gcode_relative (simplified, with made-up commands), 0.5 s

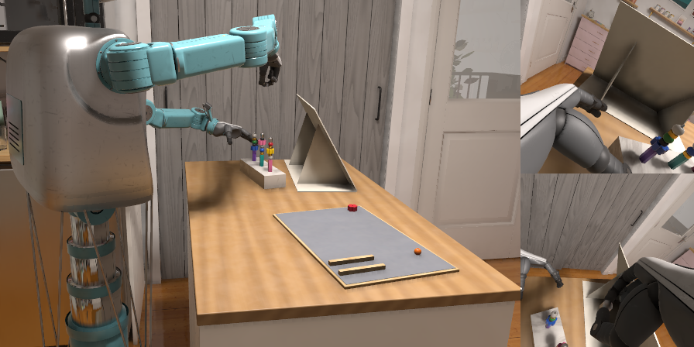R 617 34 311, -7 16 -98, 92 39 0, 3, tips 19 33 106, 18 58 108, 6 45 63. L 635 193 95, -8 -92 -37, -99 4 12, 96, tips 15 12 123, 21 -106 124, 4 -106 125. Base. Camera -360 -1256 463, 57 77 -27, 81 -59 2

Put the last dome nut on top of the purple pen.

T1 G91 G1 X5.3 Y39.2 Z-108.4 A-0.2 B0.2 C7.2 S0.0
